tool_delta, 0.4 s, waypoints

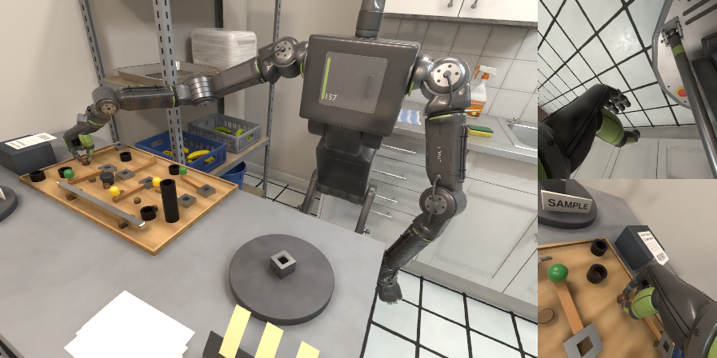R -580 444 809, -3 100 0, -100 -3 1, 3, tips 14 34 124, 16 60 125, 6 44 70, -9 40 62, -21 39 56. L 512 865 702, 45 49 75, -13 -79 60, 50, tips 15 -14 125, 21 -79 126, 4 -80 125, -12 -80 122, -28 -82 109. Base. Camera 1327, 4 51 86, 100 -7 0

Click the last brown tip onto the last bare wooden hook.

R500501501500500500507t500494500i501506500m500500502r500500502l500500501 L500500500501500501499t500501500i500500500m500501500r500500500l500500500 B500500500
